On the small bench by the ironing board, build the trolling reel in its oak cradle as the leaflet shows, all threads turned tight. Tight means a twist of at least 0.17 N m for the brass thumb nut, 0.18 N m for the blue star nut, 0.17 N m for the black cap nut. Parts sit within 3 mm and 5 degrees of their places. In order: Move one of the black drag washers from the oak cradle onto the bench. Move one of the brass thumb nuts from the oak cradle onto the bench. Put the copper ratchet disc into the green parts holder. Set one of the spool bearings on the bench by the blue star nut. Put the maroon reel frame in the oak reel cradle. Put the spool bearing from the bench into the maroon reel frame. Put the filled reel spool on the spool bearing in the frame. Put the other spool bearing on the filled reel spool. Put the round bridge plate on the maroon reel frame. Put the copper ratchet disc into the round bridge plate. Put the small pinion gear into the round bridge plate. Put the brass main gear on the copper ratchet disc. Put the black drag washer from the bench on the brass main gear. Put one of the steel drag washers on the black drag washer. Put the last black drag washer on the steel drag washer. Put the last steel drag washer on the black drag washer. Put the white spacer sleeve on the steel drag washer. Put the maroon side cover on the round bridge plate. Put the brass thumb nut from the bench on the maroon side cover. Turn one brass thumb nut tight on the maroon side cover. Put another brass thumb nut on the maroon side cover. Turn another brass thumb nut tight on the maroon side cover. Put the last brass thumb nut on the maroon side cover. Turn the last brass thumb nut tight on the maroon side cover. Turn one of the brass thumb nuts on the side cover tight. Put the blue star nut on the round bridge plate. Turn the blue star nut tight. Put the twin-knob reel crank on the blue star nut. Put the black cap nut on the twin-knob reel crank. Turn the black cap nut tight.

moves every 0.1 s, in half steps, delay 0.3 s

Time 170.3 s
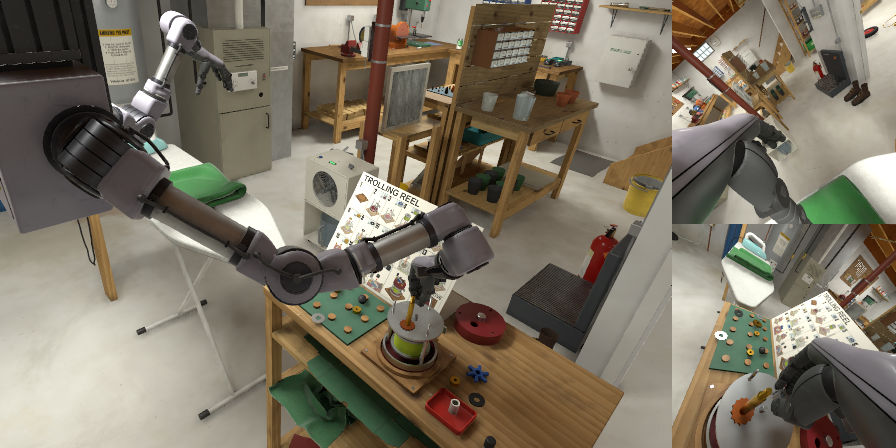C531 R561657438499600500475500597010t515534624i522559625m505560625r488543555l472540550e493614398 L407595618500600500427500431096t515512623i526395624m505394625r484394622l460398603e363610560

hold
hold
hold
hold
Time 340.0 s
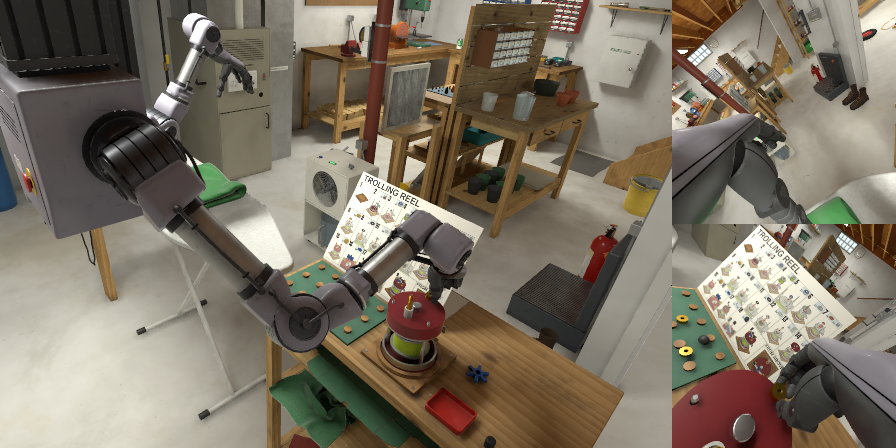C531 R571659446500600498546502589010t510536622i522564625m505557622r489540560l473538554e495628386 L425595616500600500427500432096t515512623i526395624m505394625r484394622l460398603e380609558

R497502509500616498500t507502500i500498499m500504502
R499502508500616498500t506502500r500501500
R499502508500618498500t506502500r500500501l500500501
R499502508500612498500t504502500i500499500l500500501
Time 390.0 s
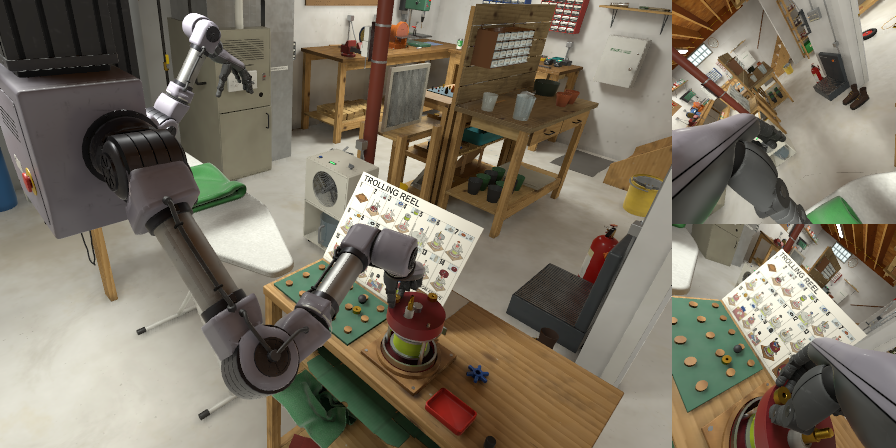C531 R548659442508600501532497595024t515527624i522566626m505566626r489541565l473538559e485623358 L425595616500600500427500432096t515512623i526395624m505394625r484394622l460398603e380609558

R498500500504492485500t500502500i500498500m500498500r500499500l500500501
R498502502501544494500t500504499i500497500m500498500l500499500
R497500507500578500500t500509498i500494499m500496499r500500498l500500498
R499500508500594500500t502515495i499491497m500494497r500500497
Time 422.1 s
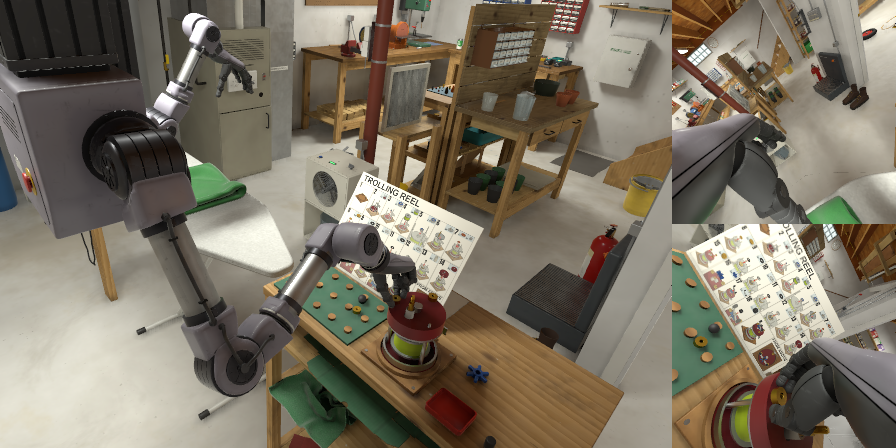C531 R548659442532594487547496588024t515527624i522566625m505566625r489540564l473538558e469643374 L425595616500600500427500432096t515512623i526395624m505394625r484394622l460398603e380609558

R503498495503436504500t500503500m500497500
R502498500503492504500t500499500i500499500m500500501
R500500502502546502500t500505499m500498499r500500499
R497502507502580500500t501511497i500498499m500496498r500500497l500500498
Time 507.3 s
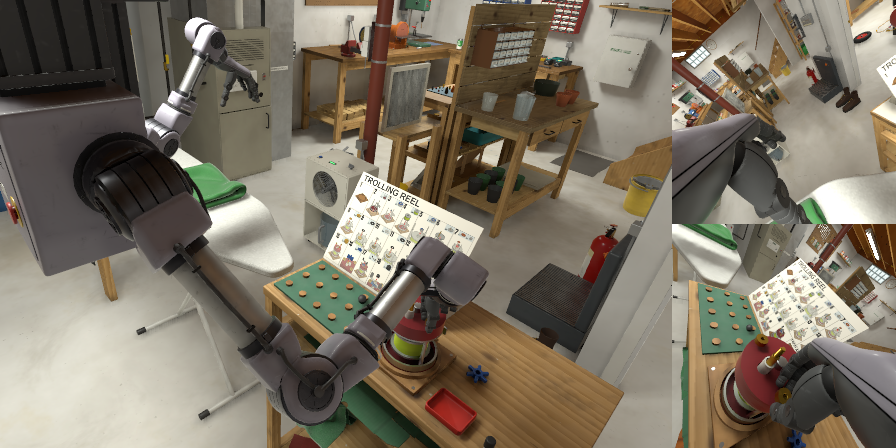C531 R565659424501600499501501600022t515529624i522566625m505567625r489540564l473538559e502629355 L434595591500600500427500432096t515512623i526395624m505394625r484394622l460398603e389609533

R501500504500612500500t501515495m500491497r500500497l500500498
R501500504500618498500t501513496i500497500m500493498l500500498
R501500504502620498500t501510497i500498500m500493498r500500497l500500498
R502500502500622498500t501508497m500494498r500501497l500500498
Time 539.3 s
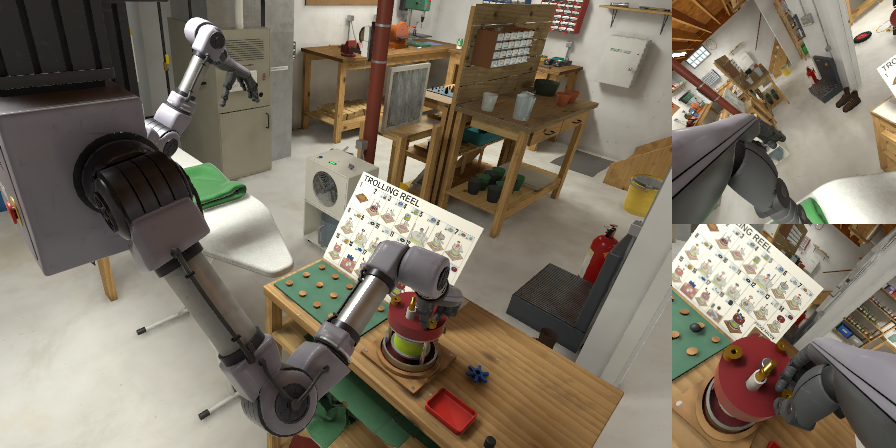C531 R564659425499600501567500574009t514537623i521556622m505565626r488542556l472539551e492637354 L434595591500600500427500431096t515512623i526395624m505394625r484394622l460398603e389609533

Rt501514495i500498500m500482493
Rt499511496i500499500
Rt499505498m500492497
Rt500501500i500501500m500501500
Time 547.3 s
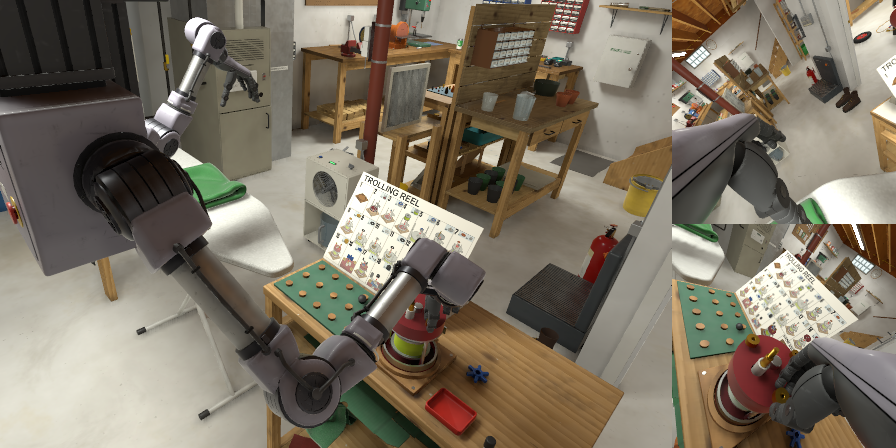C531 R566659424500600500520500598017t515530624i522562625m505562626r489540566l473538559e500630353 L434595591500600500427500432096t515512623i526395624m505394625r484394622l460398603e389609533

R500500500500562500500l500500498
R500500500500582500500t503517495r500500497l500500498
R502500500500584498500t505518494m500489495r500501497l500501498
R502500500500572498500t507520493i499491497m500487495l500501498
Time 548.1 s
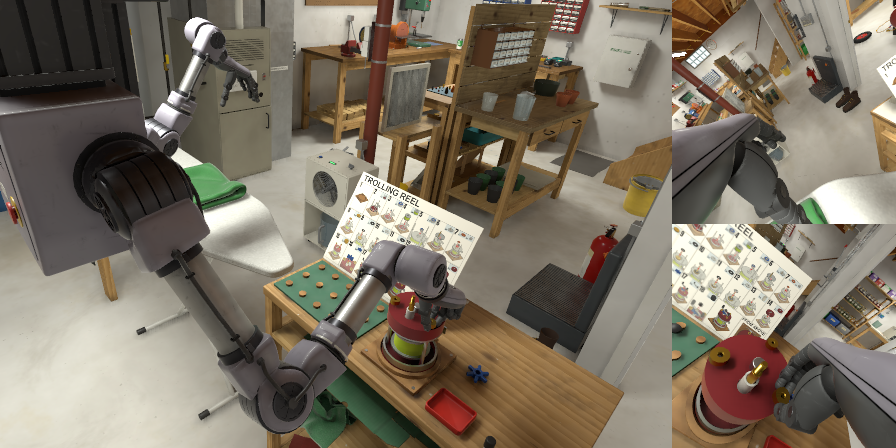C531 R566659424500600500577500564014t510532623i522561625m505561625r488541558l473538553e490640358 L434595591500600500427500432096t515512623i526395624m505394625r484394622l460398603e389609533

Rt507521493i499491497r500501499l500501499
Rt507520494m500490496
Rt503509498i500496499m500495498
Rt499500500i500500499m500499500r500499501l500499501
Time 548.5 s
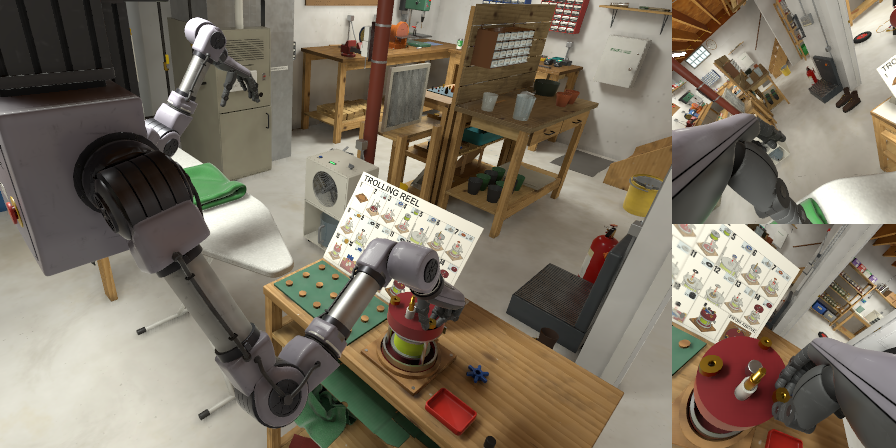C531 R566659424500600500582500557014t513531624i522561625m505561625r488542556l472539551e488641361 L434595591500600500427500432096t515512623i526395624m505394625r484394622l460398603e389609533

Ri500501500m500501500
Rt500499500
Ri500501500m500501499
Rt501499500i500501500m500501500
Rt501497500i500503500m500503500
Rt501497499
Rt500498500
Rm500501500r500500502l500500501
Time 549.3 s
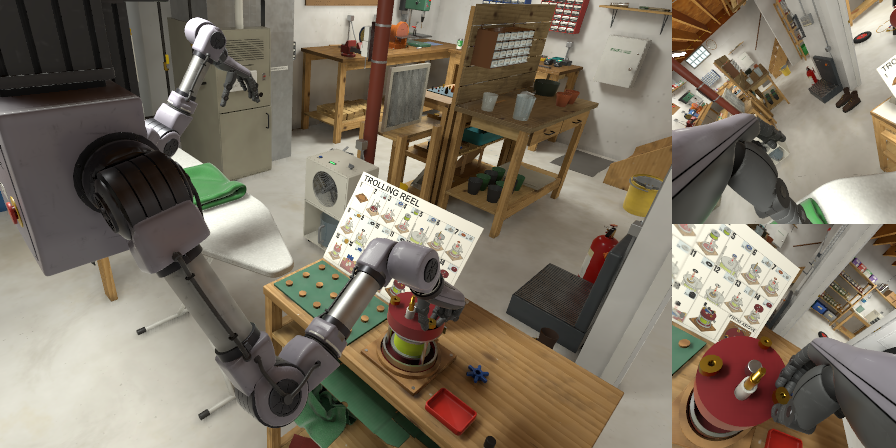C531 R566659424500600500582500557019t512529624i522563625m505563625r488542557l472539552e488641361 L434595591500600500427500432096t515512623i526395624m505394625r484394622l460398603e389609533

Rt501500500m500501500r500499505l500499504
Rt502500500i500501500r500499505l500499505
Rr500499506l500499505
Rr500499504l500499504
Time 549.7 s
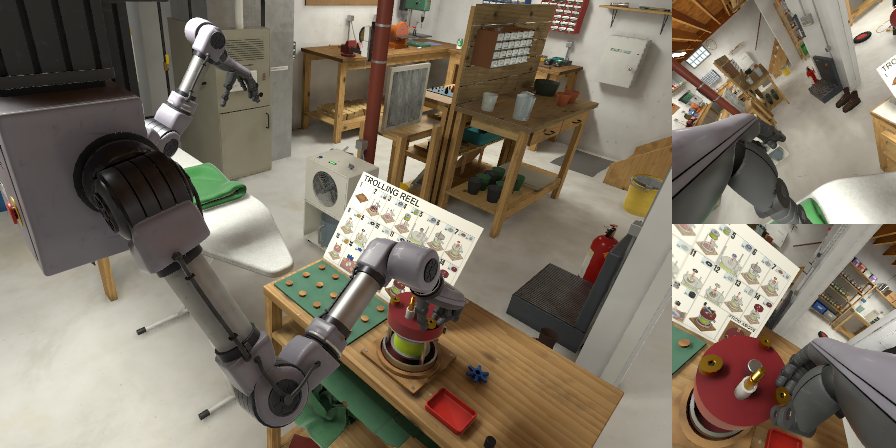C531 R566659424500600500582500557024t513526624i522566625m505566625r488542557l472539552e488641361 L434595591500600500427500432096t515512623i526395624m505394625r484394622l460398603e389609533

Rr500500503
R500486500r500500502
R500464500l500500501
R502436500
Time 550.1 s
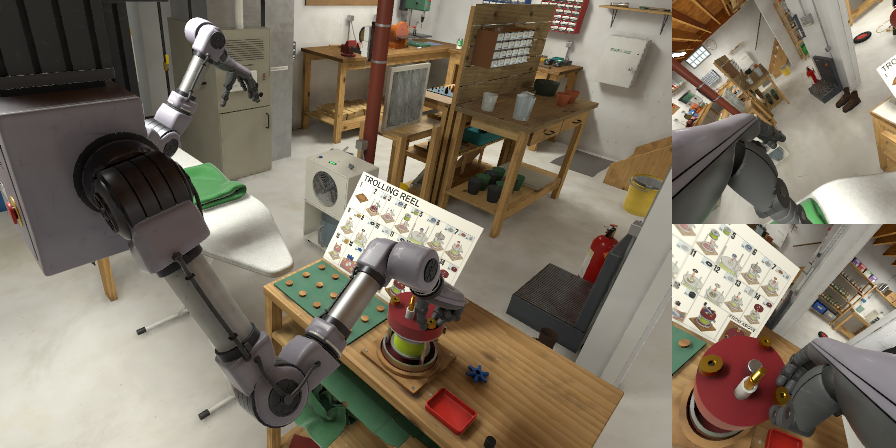C531 R566659424500600500582500557025t515527624i522566625m505567625r489540564l473538558e488641361 L434595591500600500427500432096t515512623i526395624m505394625r484394622l460398603e389609533

R500412500t500499501i500501501m500501500
R495410505500492500500
R488430512500480500500i500501500
R481460518500470500500
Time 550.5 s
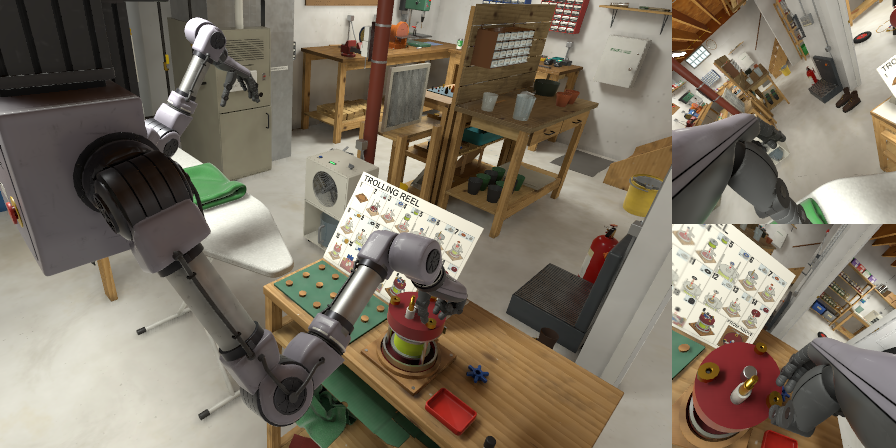C531 R566652424500600500582500557025t515527624i522567625m505567625r489540566l473537559e491639361 L434595591500600500427500432096t515512623i526395624m505394625r484394622l460398603e389609533

R479486520500464500500
R477502522500464502500
R477506522500464502500
R477504522500464500500
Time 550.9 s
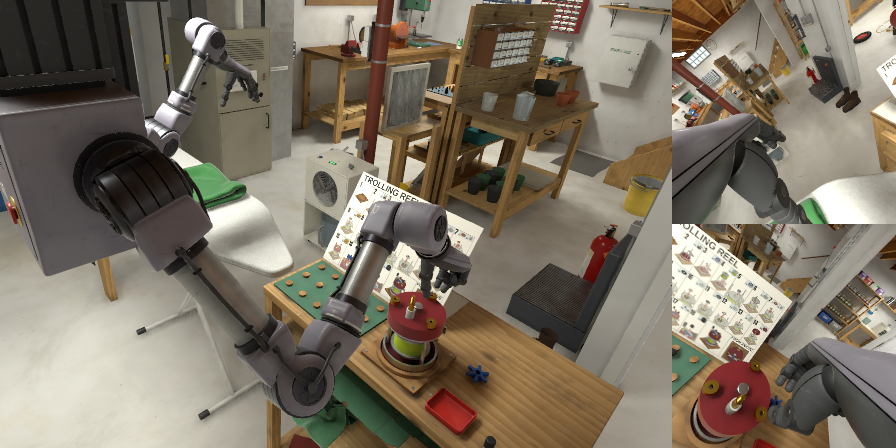C531 R563637426501600500575499566027t515526625i522568625m505568625r489540566l473537560e499634360 L434595591500600500427500432096t515512623i526395624m505394625r484394622l460398603e389609533

R477504522500464500500
R477504522500464502500
R477504522500464502500
R477504522500464500500
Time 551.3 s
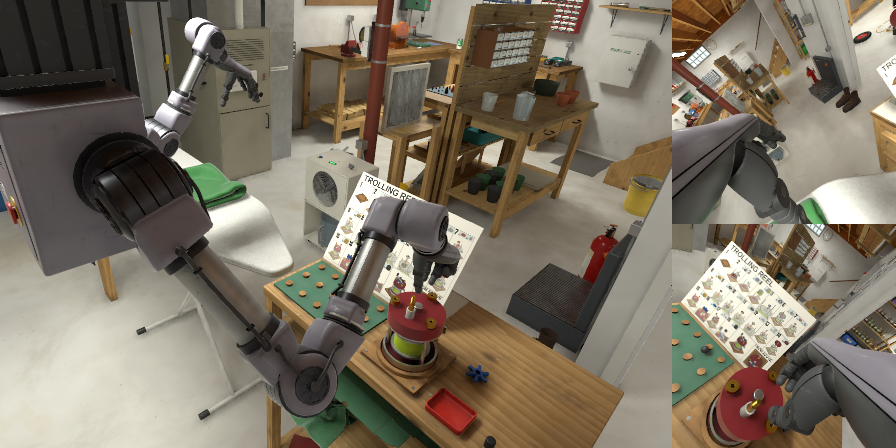C531 R559638431501600500555500584027t515526625i522568625m505568625r489540566l473537560e499633360 L434595591500600500427500432096t515512623i526395624m505394625r484394622l460398603e389609533

R475506522502464500500
R477506522502464500500
R477506522500464500500
R481528519500468502500
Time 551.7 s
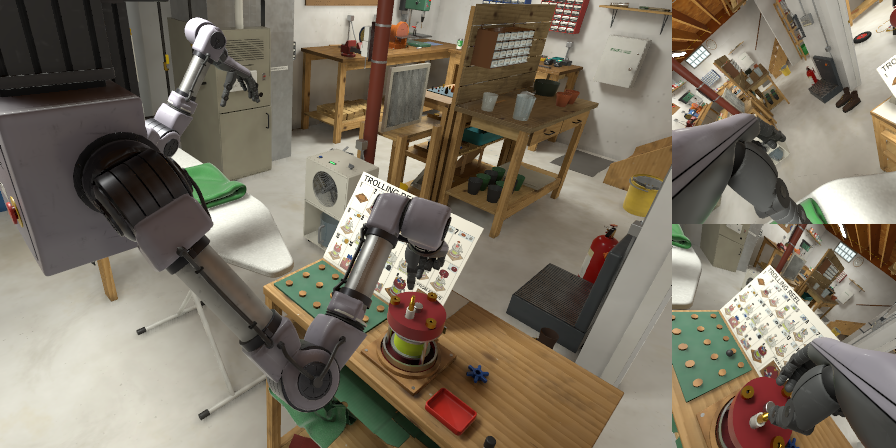C531 R554639436500600499531500595027t515526625i522568625m505568625r489540566l473537560e500633363 L434595591500600500427500432096t515512623i526395624m505394625r484394622l460398603e389609533

R484562515500478502500
R491578506500488500500
R496566503
R500540500500498500500
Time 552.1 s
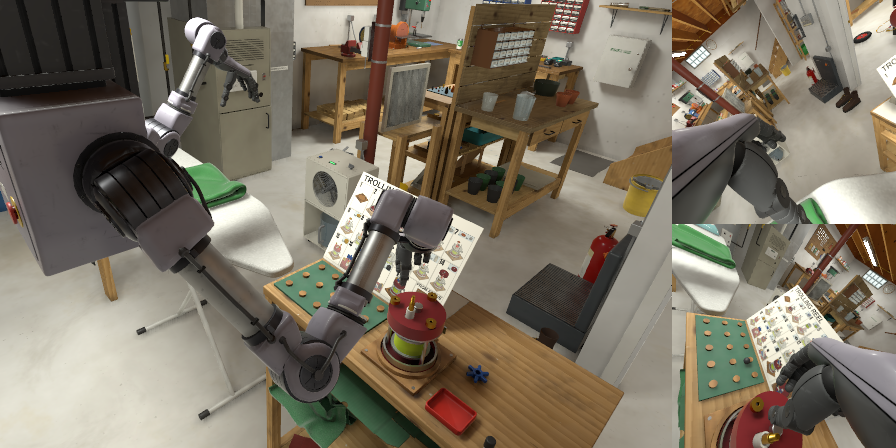C531 R549642440501600500506500600027t515526625i522568625m505568625r489540566l473537560e500634367 L434595591500600500427500432096t515512623i526395624m505394625r484394622l460398603e389609533

R500518500
hold
hold
hold
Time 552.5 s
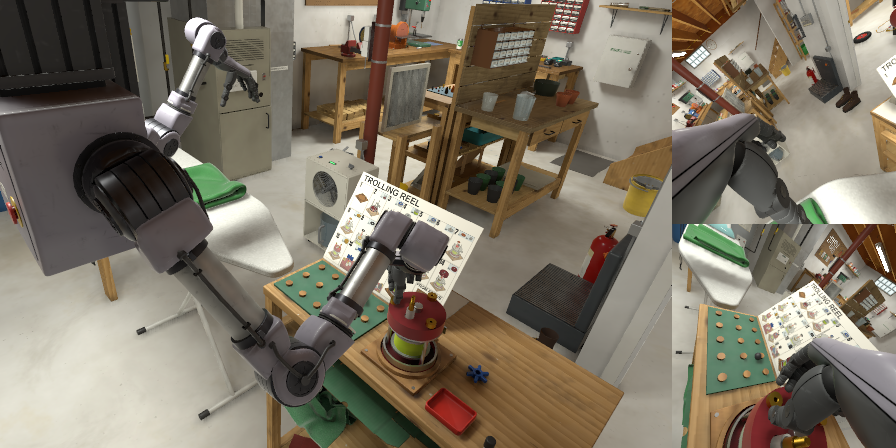C531 R548655441500600500501500600027t515526625i522568625m505568625r489540566l473537560e495639369 L434595591500600500427500432096t515512623i526395624m505394625r484394622l460398603e389609533

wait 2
R500506500500498500500t500501500i500499500m500499500
R500514500500496500500
R500518502500496500500
R502518502500496500500t500503500i500499500m500498500
R502512500t500507500i500496500m500495500
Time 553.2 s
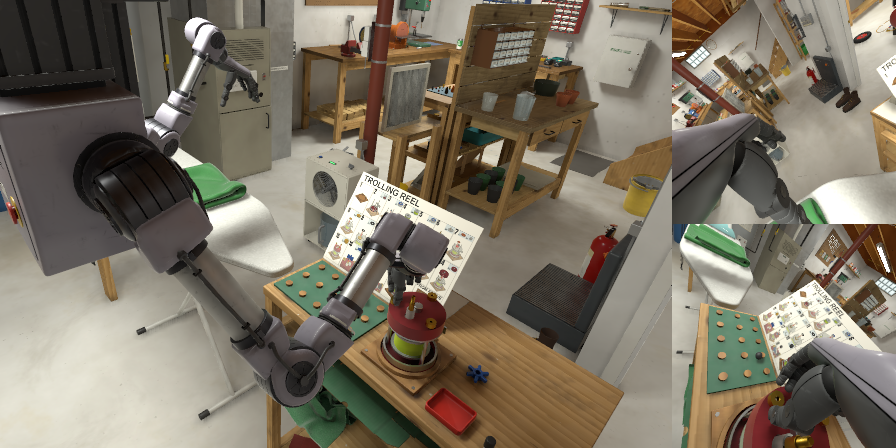C531 R548656441500600500500500600027t515526625i522568625m505568625r489540566l473537560e494639369 L434595591500600500427500432096t515512623i526395624m505394625r484394622l460398603e389609533

Rm500495500
R500500500t500506500i500495500m500495500
Rt500500499i500495500m500499499
Rt501511497i500497499m500496498r500500499l500500499
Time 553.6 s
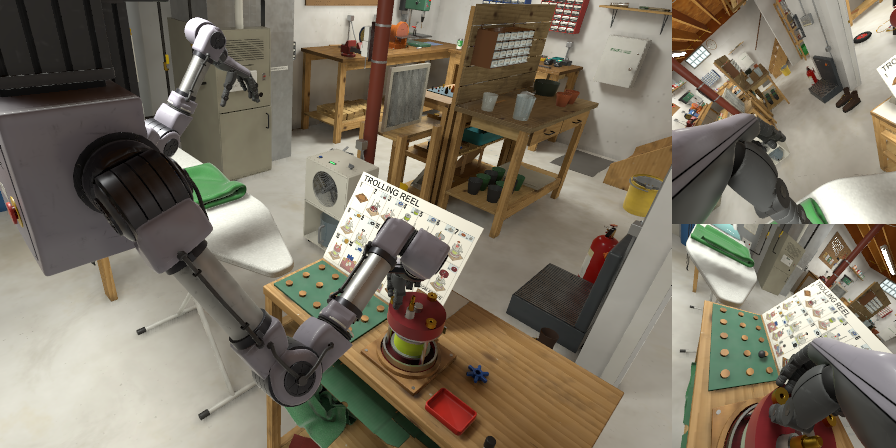C531 R548659441500600500497500600022t515529625i522566625m505565626r489540566l473537560e493640369 L434595591500600500427500432096t515512623i526395624m505394625r484394622l460398603e389609533

R500500500500504500500t502519494i500494498m500493497r500500497l500500497
R500500500500522500500t502521494m500492497
R500500502500542500500i499493498m500492497r500500497
R500500502500564500500t502518494r500500497l500500498
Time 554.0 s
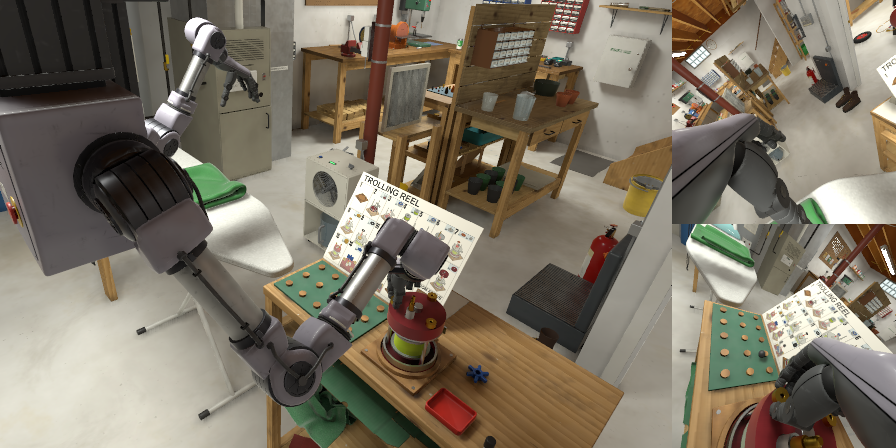C531 R548659441500600500498500600017t515531625i522562625m505562625r489540566l473537559e493640369 L434595591500600500427500432096t515512623i526395624m505394625r484394622l460398603e389609533

R500500502500578500500t503517495l500500498
R500500500500574498500t505515495i500494498r500500497l500500498
R502498500500558498500r500501497l500500498
R500500500498534500500t509514496i500495498m500493497l500501498
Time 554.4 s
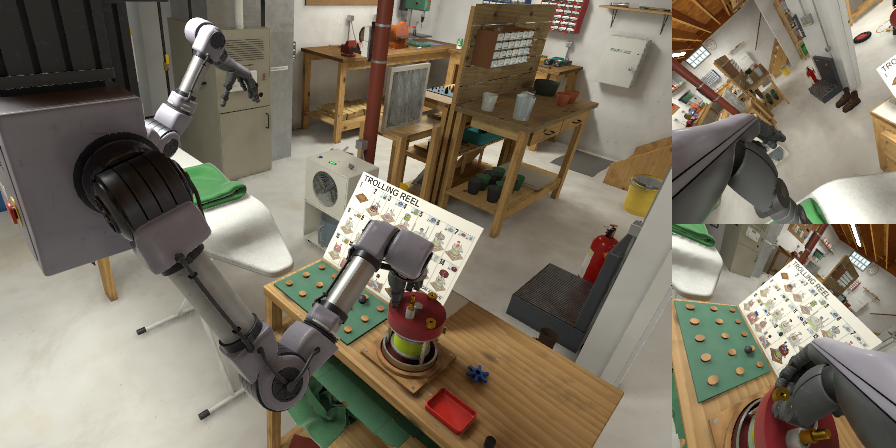C531 R548659441499600500532500595015t512533624i522562625m505563626r489540561l473537556e488643369 L434595591500600500427500432096t515512623i526395624m505394625r484394622l460398603e389609533

Rt509513497i499494498r500501497l500501498
Rt509513496r500501498l500501498
R500500500t505515495i499493498
Rt503511497i499495499m500494498
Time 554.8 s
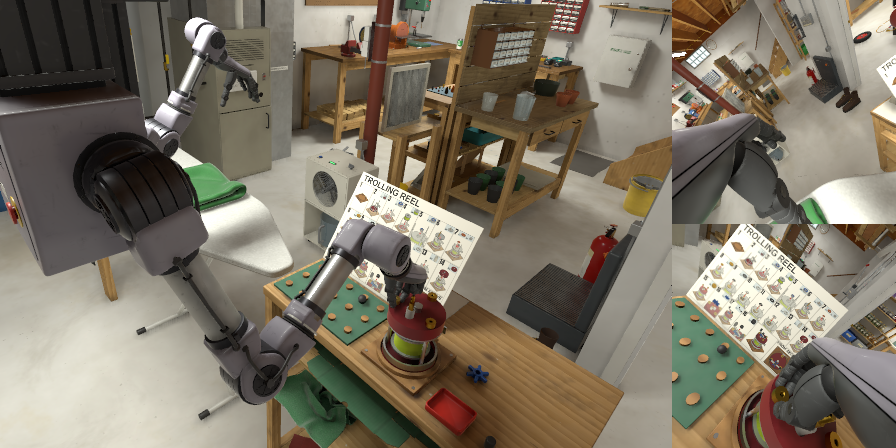C531 R548659441500600500562500578015t512533624i522563625m505562625r488541558l473538553e479648377 L434595591500600500427500432096t515512623i526395624m505394625r484394622l460398603e389609533

Rt500504499i500498499m500498499
Rt500499500i500501500m500501500r500499501l500500501
hold
Rt500499500i500501500m500501500
Ri500501500m500501500
Rt500497500i500503500m500503500
Rt500496500i500504500m500504500
Rm500503500r500500501l500500501
Rt501498500i500501500m500501500r500499504l500499503
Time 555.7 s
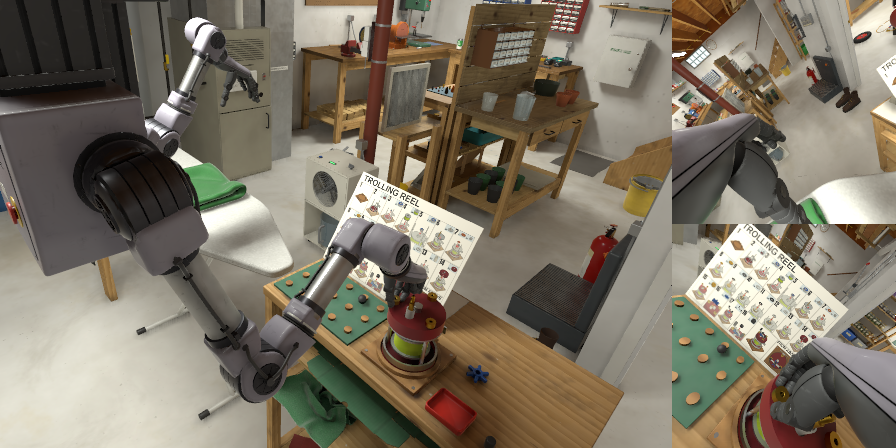C531 R548659441500600500562501578019t514530625i522565625m505564625r488541557l473539553e479648377 L434595591500600500427500432096t515512623i526395624m505394625r484394622l460398603e389609533

Ri500499500m500499500r500499506l500499505
Ri500498500m500499500r500499506l500499505
Rr500500504
Rl500500502
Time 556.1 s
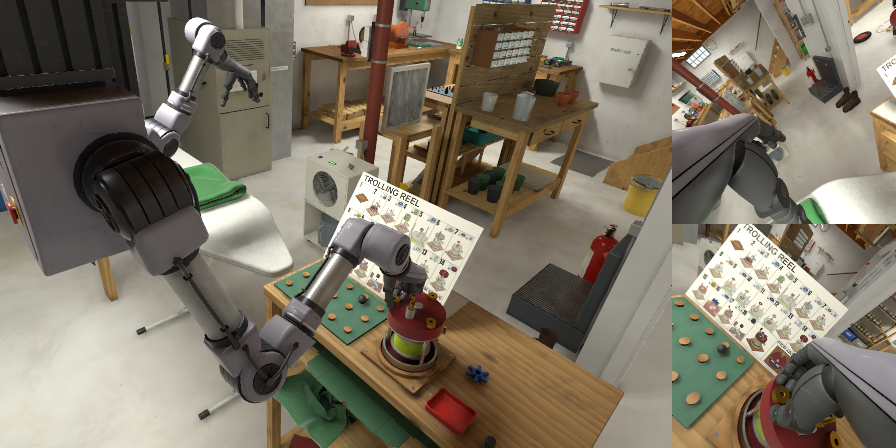C531 R548659441500600500562501578026t514527625i522569625m505568625r488541559l473538554e479648377 L434595591500600500427500432096t515512623i526395624m505394625r484394622l460398603e389609533

R500500500r500500501
R500496500l500500501
R500478500
R500454500
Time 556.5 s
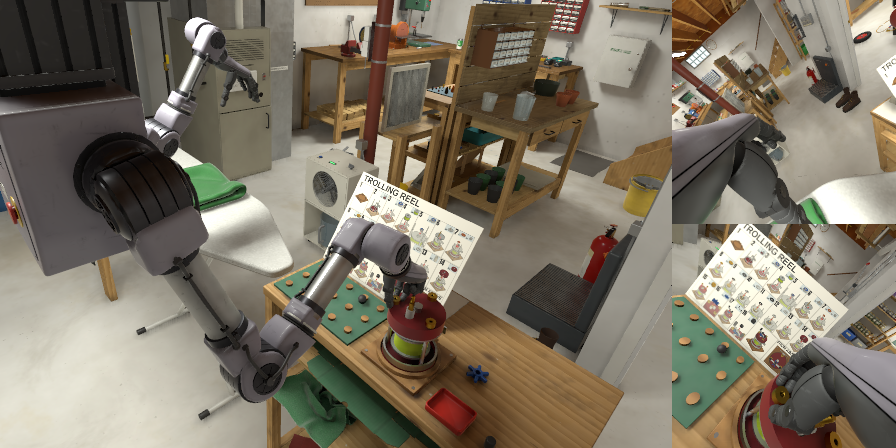C531 R548659441500600499562501578025t515527625i522567625m505567625r489540565l473537559e479648378 L434595591500600500427500432096t515512623i526395624m505394625r484394622l460398603e389609533

R502424500r500500501
R510410500t500499500i500501500m500501500
R539434505500500500500t500495500i500505500m500505500
R571470512t500492500i501508500m500508500
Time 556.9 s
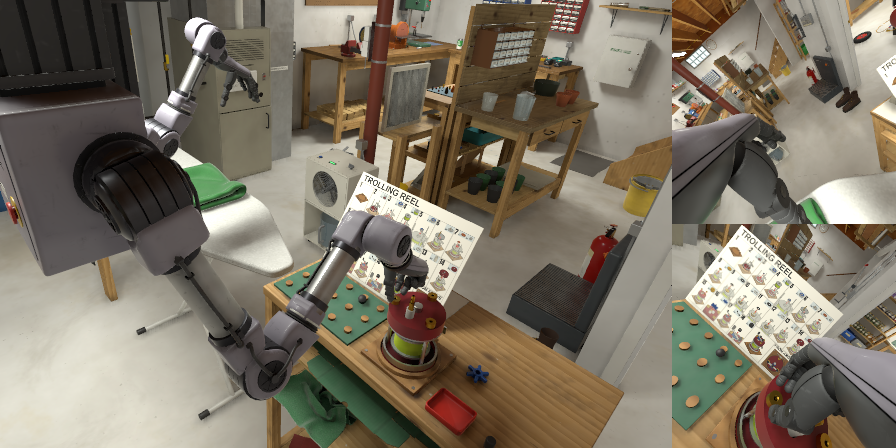C531 R548653441500600500562501578025t515527625i522567625m505567625r489540565l473537560e481648378 L434595591500600500427500432096t515512623i526395624m505394625r484394622l460398603e389609533

R589508513502502500500t500491500i501509500m500509500
R597530510
R595544500502502498500
R596546490502502498500
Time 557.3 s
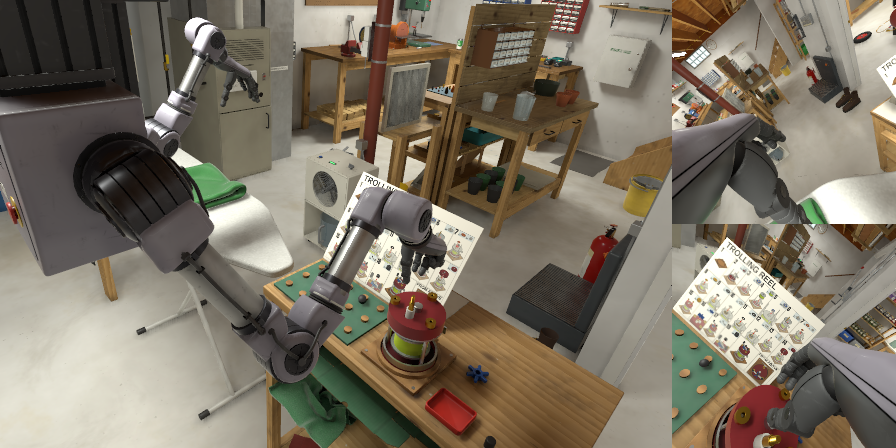C531 R558642443500600500562500578036t515521625i523573625m505573625r489540566l473537560e492641382 L434595591500600500427500432096t515512623i526395624m505394625r484394622l460398603e389609533

R595550472502502498500
R588548457
R580550444502502498500
R573552441
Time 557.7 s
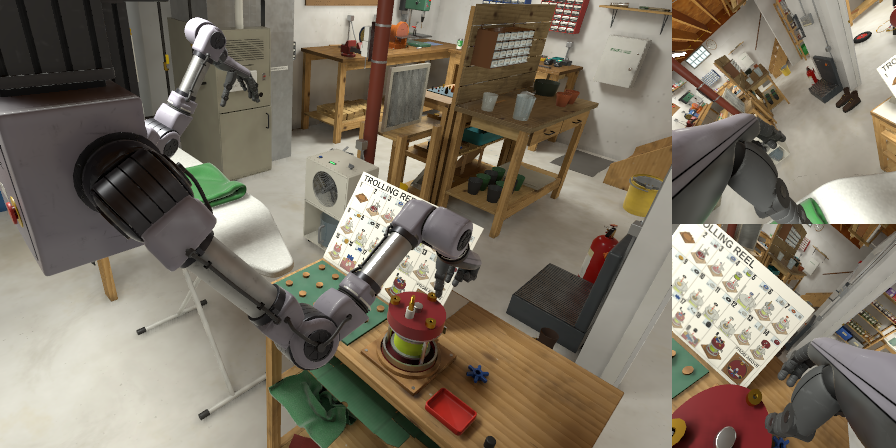C531 R578650442499600501563500577045t515517625i523577625m505577625r489540566l473537560e500635384 L434595591500600500427500432096t515512623i526395624m505394625r484394622l460398603e389609533

R562564447501502496500
R547580457
R528598473500502498500
R512600488
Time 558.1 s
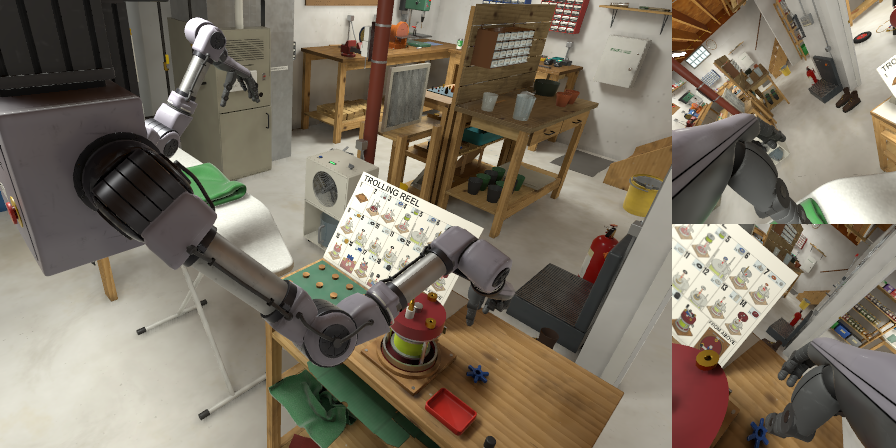C531 R595660431500600502564499577045t515517625i523577625m505577625r489540566l473537560e507628380 L434595591500600500427500432096t515512623i526395624m505394625r484394622l460398603e389609533

R502590498
R500564500
R500534500
hold
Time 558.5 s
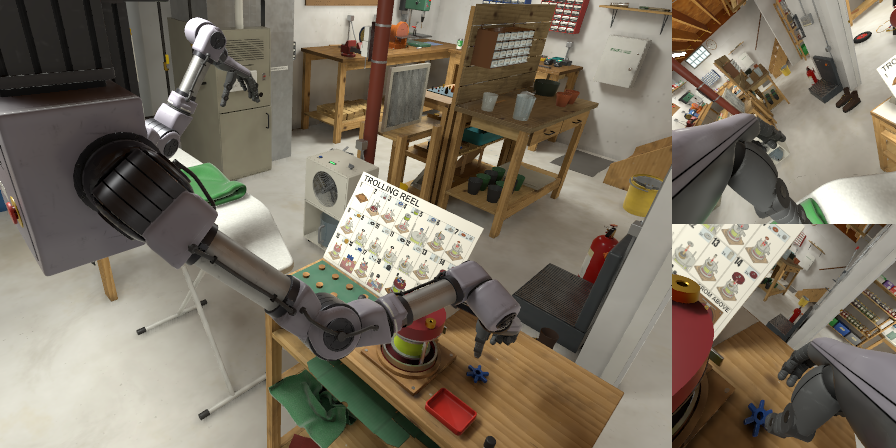C531 R600679427500600502565498576045t515517625i523577625m505577625r489540566l473537560e509627382 L434595591500600500427500432096t515512623i526395624m505394625r484394622l460398603e389609533

hold
hold
hold
hold
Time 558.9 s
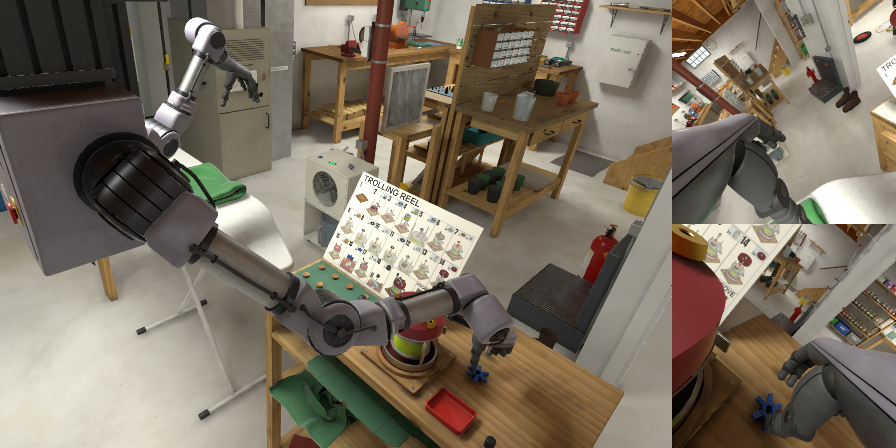C531 R600686426501600502565498576045t515517625i523577625m505577625r489540566l473537560e508627385 L434595591500600500427500432096t515512623i526395624m505394625r484394622l460398603e389609533

hold
R502516500
R502534498498500500500
R502544498
R502542498498500500500
R502534500
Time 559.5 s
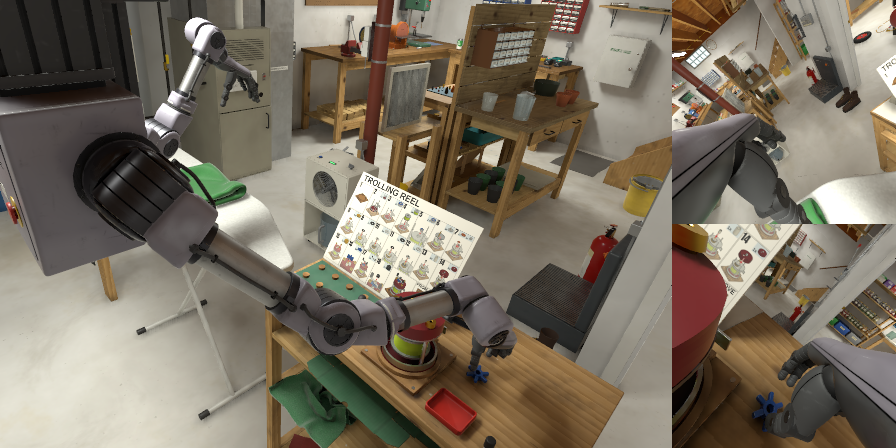C531 R600688426501600502565498576045t515517625i523577625m505577625r489540566l473537560e509627385 L434595591500600500427500432096t515512623i526395624m505394625r484394622l460398603e389609533

R500524500
R500512500
hold
hold
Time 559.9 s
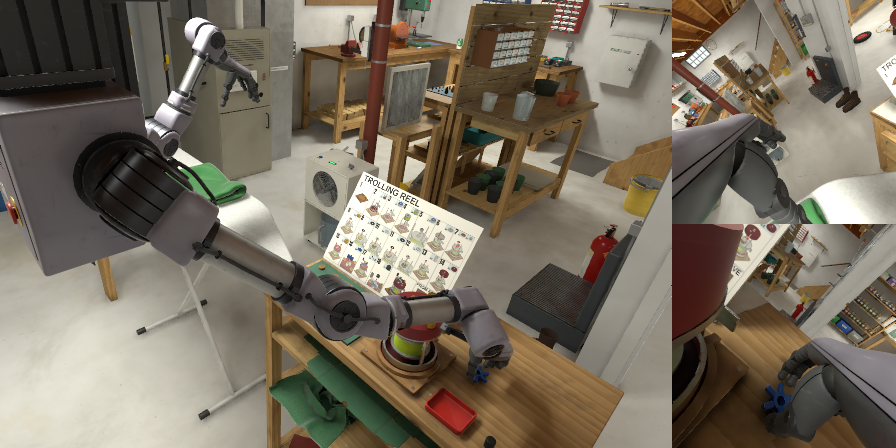C531 R600696426500600501565499576045t515517625i523577625m505577625r489540566l473537560e511623390 L434595591500600500427500432096t515512623i526395624m505394625r484394622l460398603e389609533

Rt500505500i500499500m500498500
Rt500508500i500495500m500495500
Rm500495500
Rt500506500i500496500m500495500
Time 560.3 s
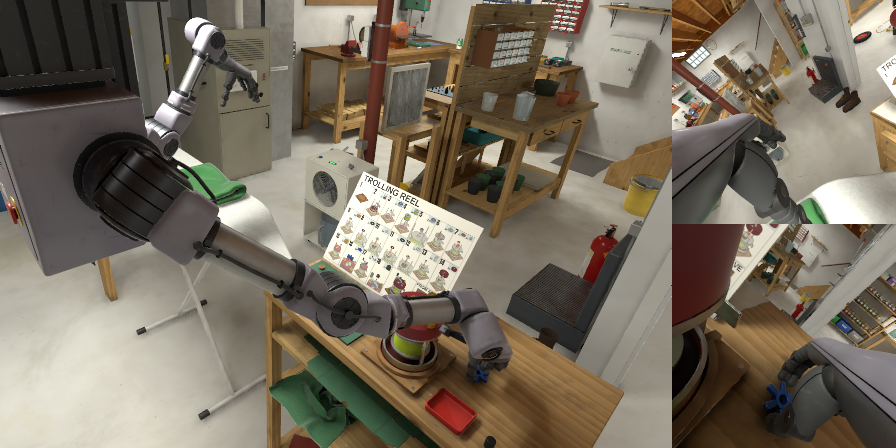C531 R600697426500600501565499576045t515517625i523577625m505577625r489540566l473537560e511622391 L434595591500600500427500432096t515512623i526395624m505394625r484394622l460398603e389609533

Rt500500499i500501500m500495500
Rm500495500
Rm500495500
Rm500495500
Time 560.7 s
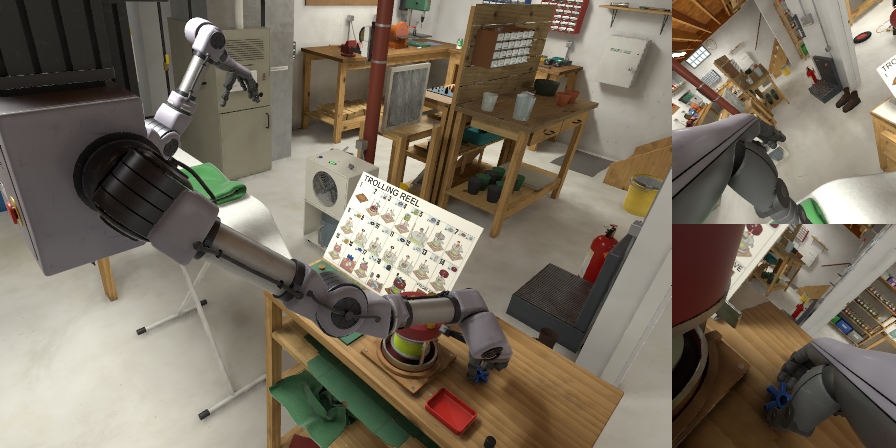C531 R600697426500600501565499576035t515523625i523574625m505571625r489540566l473537560e511622391 L434595591500600500427500432096t515512623i526395624m505394625r484394622l460398603e389609533

Rt500499500m500494500
Rm500494500
Rm500494499
Rt500503500i500498500m500498499
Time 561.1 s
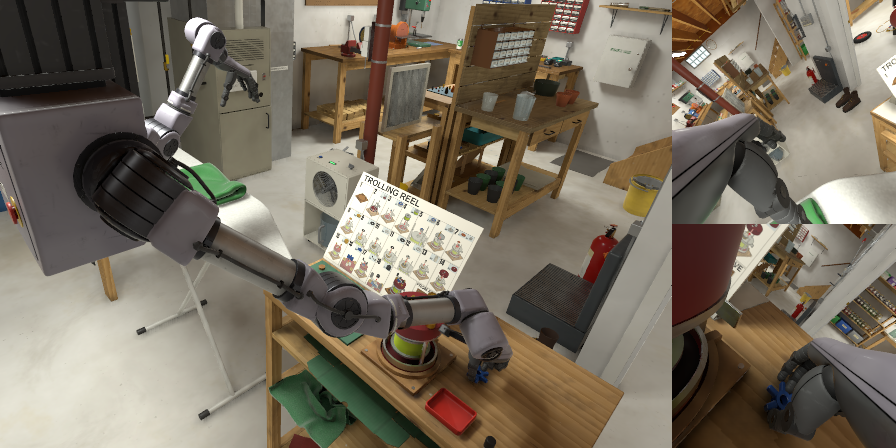C531 R600697426500600501565499576033t515522624i523575625m505565626r489540566l473537560e511622391 L434595591500600500427500432096t515512623i526395624m505394625r484394622l460398603e389609533

Rt501513498i500494499m500496497r500501498l500500498
Rt502521495i499491498m500493496r500500497
Rt502522494i499491498m500490495l500500497
Ri499490498m500489496r500500497
